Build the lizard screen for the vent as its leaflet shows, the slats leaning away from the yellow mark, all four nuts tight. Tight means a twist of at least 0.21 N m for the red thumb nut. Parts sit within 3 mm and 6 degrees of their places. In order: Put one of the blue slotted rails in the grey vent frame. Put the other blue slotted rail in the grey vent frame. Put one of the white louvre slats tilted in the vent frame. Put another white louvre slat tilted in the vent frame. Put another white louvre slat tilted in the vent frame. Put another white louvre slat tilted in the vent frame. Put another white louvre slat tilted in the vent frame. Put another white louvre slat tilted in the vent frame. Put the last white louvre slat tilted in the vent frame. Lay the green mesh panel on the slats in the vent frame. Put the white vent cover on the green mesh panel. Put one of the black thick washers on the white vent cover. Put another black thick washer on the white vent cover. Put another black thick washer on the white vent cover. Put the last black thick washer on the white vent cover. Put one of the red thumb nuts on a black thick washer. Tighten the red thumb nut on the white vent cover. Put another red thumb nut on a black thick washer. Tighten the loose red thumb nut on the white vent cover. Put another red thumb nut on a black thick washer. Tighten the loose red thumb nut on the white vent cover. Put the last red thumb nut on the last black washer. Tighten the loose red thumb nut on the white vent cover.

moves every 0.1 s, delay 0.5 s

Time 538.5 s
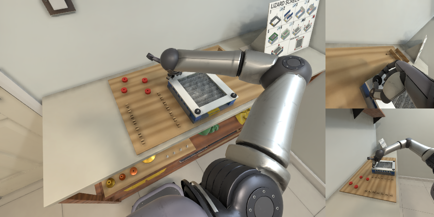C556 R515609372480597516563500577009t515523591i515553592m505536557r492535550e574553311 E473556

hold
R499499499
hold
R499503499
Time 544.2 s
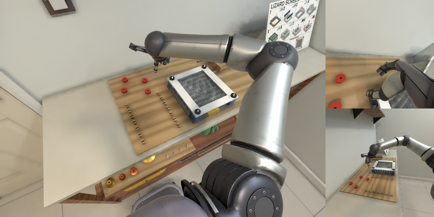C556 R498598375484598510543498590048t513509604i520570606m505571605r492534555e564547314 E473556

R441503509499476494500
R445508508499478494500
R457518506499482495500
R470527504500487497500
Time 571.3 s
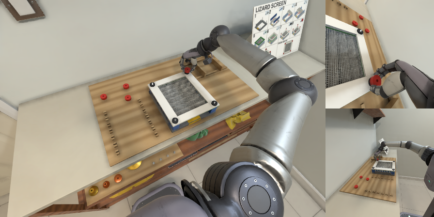C556 R533608382502600499419502558021t510521604i521553606m505556605r492534551e585564304 E473556

hold
hold
R501499500500523499500t509521493r500501499
R501499500500542499500
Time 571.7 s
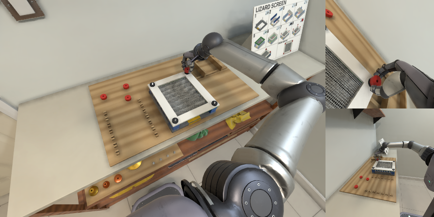C556 R533608382500600500461500592020t509521604i521552605m506556605r492534549e588564301 E473556

R501498501500543499500
R502498501501529500500
hold
hold
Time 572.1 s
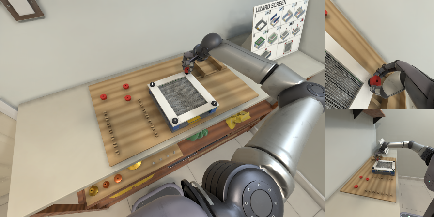C556 R533608382500600500463500593021t510521604i521552606m506556605r492535547e588564301 E473556

hold
hold
R502499500500524499500t509521493i497489496m499488495e489499510
R502499500500543499500
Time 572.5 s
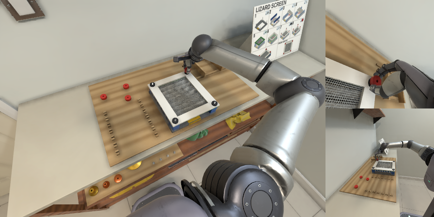C556 R533608382500600500500500600020t511521604i521552605m506556605r492536547e586562303 E473556

R502498500500543499500
hold
hold
hold
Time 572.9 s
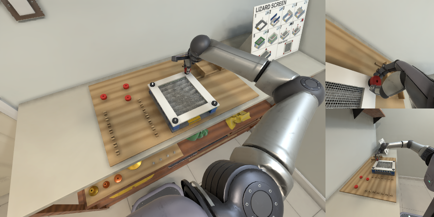C556 R533608382500600500504500600020t511521604i521552605m506555605r492536547e585562304 E473556

R502498499500503500500t510522493
hold
hold
hold
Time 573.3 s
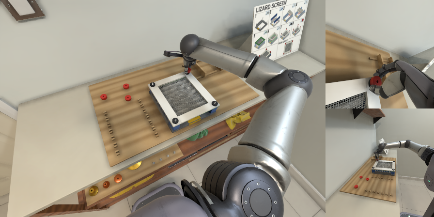C556 R533608382500600500540500592020t511520604i521551605m506555605r492536547e580561308 E473556

Rt508517496i498493498m499491497
Rt503506499i499498499m500497499
Rt500499500i500501500m500501500
Rt500498500i500502500m500502500
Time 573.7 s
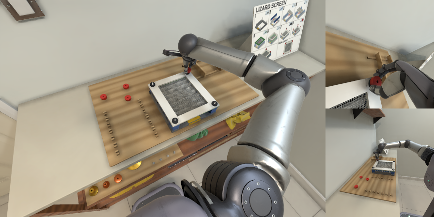C556 R533608382500600500544500590020t511520604i521550605m506555605r492536547e579561309 E473556

Rt501497500i500503500m500503500
Rt501497500i500504500m500504500
Rt501490500i501516500m500511500r500499504
Rt501493500i499517499m499509500r500498506
Rt501497500i499510500r500498507
hold
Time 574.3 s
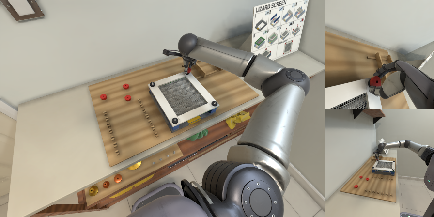C556 R533608382500600500544500590024t511518604i521552605m506557605r492536547e579561309 E473556

Ri499499500r500500503
hold
hold
R496492498500498500500
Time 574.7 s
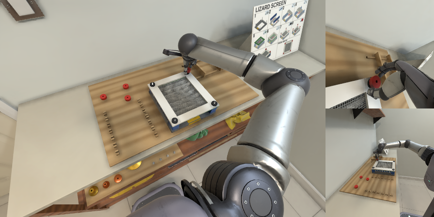C556 R533607382500600500544500590045t512510604i521568605m506567606r492534551e579561309 E473556

R491486498500496500500
R478480496500490500500
R464480494500485500500
R451485492500479500500
R444491491500475500500
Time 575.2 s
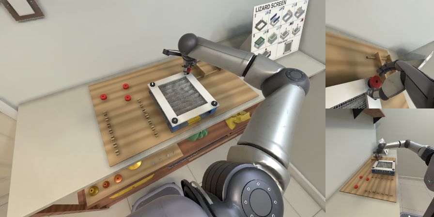C556 R533607382500600500544500590044t512511604i520568605m505568605r492534555e579561309 E473556

R440496490500474500500e481496511
R439498490500473500500e479499512
R438499490500473500500
R438499490500473500500
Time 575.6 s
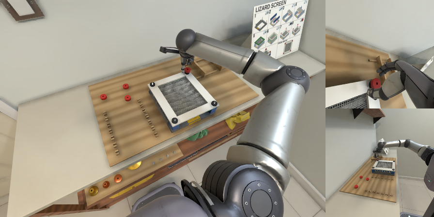C556 R528603382500600500537500593044t512511604i520568605m505568605r492534555e577559310 E473556

R438500490500473500500
R438499489500473501500
R438499489500472501500
R439499490500473501500e467501511
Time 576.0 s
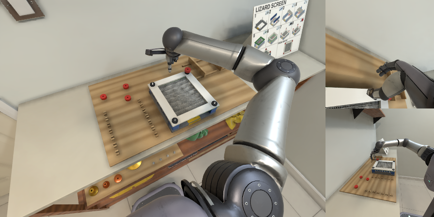C556 R508601379501600500506500600044t512511604i520568605m505568605r492534555e569557314 E473556

R439499490501473500500e464504511
R439501490501473500500
R444508490501475501500
R452516492500479501500
